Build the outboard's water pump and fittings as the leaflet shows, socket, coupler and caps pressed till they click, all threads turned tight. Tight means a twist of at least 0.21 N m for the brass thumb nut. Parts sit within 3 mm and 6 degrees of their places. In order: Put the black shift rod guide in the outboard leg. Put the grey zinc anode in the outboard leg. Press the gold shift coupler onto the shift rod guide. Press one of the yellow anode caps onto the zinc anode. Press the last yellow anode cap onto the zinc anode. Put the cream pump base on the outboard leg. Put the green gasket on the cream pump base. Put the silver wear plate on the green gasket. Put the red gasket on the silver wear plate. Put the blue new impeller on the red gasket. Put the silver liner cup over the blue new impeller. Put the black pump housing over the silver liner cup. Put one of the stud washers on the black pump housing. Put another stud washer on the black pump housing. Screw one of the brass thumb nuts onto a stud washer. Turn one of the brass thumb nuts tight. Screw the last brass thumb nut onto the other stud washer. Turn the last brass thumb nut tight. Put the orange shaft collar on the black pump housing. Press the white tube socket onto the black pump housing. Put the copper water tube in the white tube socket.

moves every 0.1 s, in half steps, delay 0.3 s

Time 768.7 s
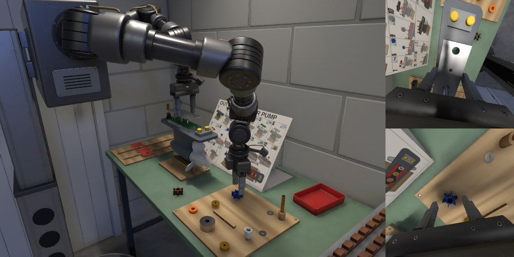C520 R537636454500600500517500401058e530522411 L491581508500600500418500442058e455486551

L498512500
L500510500
L500510500
L500512500
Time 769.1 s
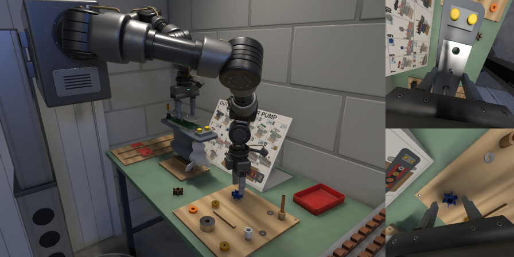C520 R537636454500600500517500401058e530522411 L491584508500600500418500442058e456488551

L498512500
L498512500
L500510500
L500510500
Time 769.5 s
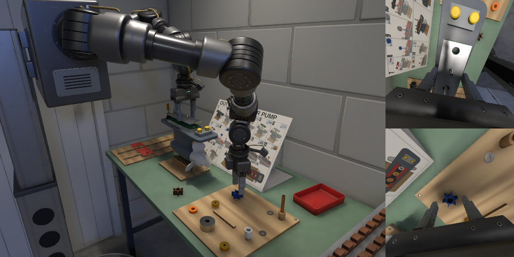C520 R537636454500600500517500401058e530522411 L491586508500600500418500442058e456490551

L500510500
L498512500
L498510500
hold
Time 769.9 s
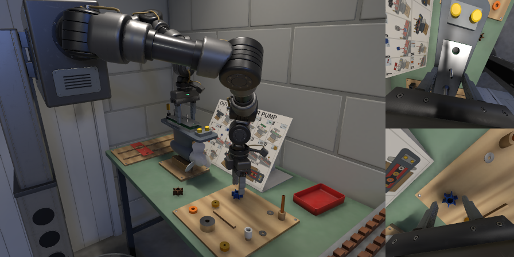C520 R537636454500600500517500401058e530522411 L491588508500600500418500442058e456492550

hold
hold
L500498500500500500511
hold
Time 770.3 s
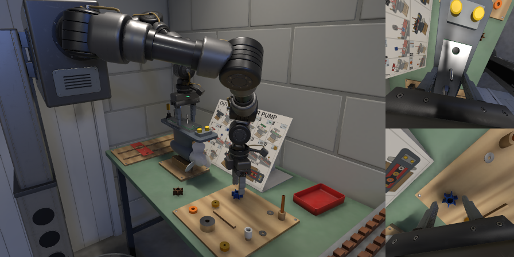C520 R537636454500600500517500401058e530522411 L491590508500600500418500442058e456493550

hold
hold
hold
L498490500
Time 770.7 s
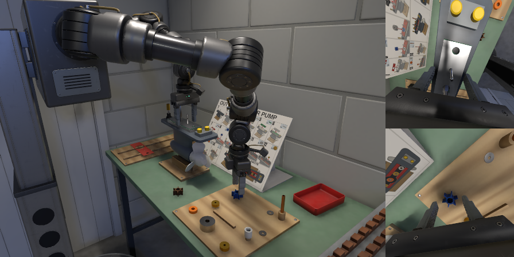C520 R537636454500600500517500401058e530522411 L491590508500600500418500442069e456493550

L498478502
L497456509
L491440520
L481434544
L466444571e464450571
L449468592e454462587
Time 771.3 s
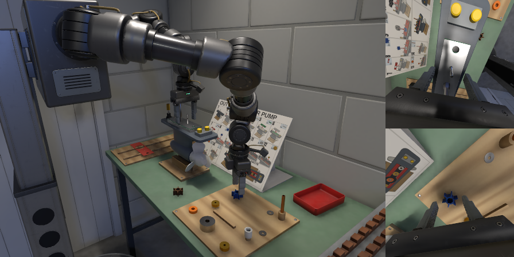C520 R537636454500600500517500401058e530522411 L490586508500600500418500442069e456490551

L439490600500500500505
L428512600
L423526593
L418540586500500502500
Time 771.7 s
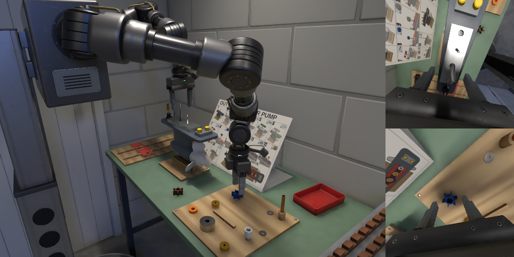C520 R537636454500600500517500401058e530522411 L485576519501600500418500442069e450481563

L416548578
L415558570e447534568
L414564564
L414572556
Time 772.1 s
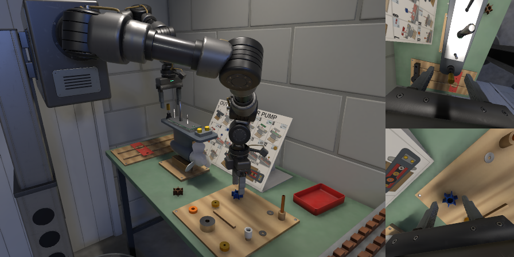C520 R537636454500600500517500401058e530522411 L471580537501600500418501442074e439483582

L415578550
L418584541
L421590536
L430596527
